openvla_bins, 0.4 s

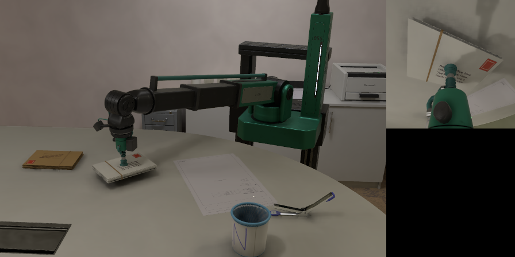R -207 108 1252, 0 93 37, 31 -35 88, 0. Camera 598, 0 -93 -37

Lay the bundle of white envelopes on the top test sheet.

175 115 121 128 139 132 0
